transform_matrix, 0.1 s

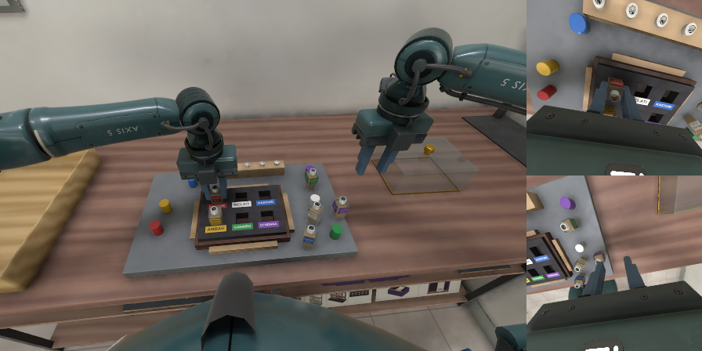R 425 -261 160, 0 1 -100, -1 -100 -1, 34. L 461 64 76, 1 0 -100, 0 -100 0, 25. Base. Camera 110 -8 479, 70 -7 -71, -10 -99 0
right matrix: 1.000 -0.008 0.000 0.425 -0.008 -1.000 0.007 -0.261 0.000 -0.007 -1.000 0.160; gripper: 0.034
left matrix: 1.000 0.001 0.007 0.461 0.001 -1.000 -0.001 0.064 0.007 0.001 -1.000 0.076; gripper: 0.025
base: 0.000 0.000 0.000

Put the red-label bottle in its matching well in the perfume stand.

right matrix: 1.000 0.018 0.000 0.417 0.018 -1.000 0.007 -0.240 0.000 -0.007 -1.000 0.152; gripper: 0.038
left matrix: 1.000 -0.007 -0.002 0.461 -0.007 -1.000 0.000 0.064 -0.002 0.000 -1.000 0.077; gripper: 0.036
